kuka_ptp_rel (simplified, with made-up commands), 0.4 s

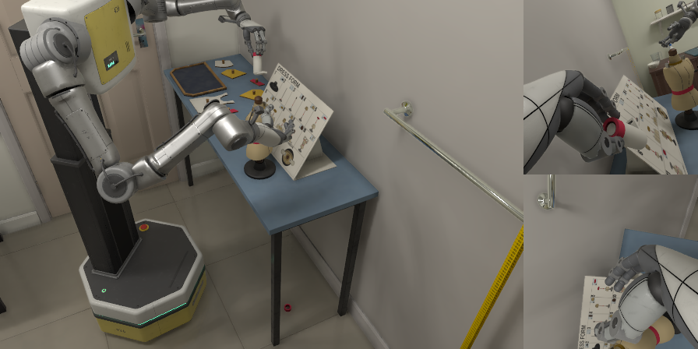R joints 27 22 -18 108 63 -63 105, 660 -25 1166, -2 100 2, 69 3 -72, 58, tips 13 14 134, 26 88 136, 7 88 135, -11 43 71. L joints -25 58 30 106 119 -58 -46, 429 529 1097, 28 -46 -84, -78 40 -48, 27, tips 15 -29 134, 26 -70 135, 7 -74 135, -11 -47 60. Torso joints 912. Base. Camera 920 -1170 1916, -21 74 -64, 97 26 -1

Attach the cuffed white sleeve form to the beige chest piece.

R: PTP_REL {A1 -2.08, A2 -8.06, A3 -2.41, A4 3.28, A5 -7.78, A6 9.52, A7 6.93}
R: GRIP(58.6)
L: PTP_REL {A1 6.41, A2 -5.44, A3 -4.90, A4 3.61, A5 3.83, A6 6.26, A7 5.52}
L: GRIP(12.1)
L: SET_middle({middle_x 0.2, middle_y 0.2, middle_z -1.0})
